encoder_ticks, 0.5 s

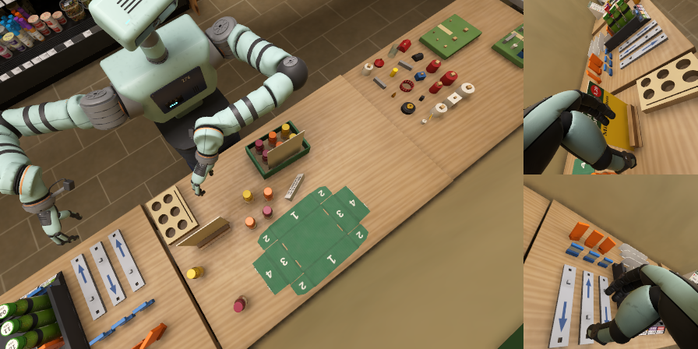R joints 121 142 -99 134 -132 93 -156, 317 -502 265, 1 1 -100, 82 -58 0, 45, tips 13 10 105, 18 68 106, 3 68 105. L joints 106 35 -76 108 95 -66 58, 417 -110 224, 2 0 -100, -46 89 -1, 52, tips 12 -7 105, 18 -71 105, 3 -71 105. Torso joints 219. Base. Camera 735 -56 956, -29 14 -95, 59 81 -6
3421,3669,927,3573,550,3103,272,45,13,10,105,18,68,106,3,68,105,3254,2451,1187,3276,3130,1303,2703,52,12,-7,105,18,-71,105,3,-71,105,219,0,0,2048

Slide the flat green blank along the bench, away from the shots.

3421,3668,926,3571,550,3102,272,45,13,10,105,18,68,106,3,68,105,3266,2637,1159,3269,3159,1240,2829,52,12,-6,105,18,-71,105,3,-71,105,219,0,0,2048
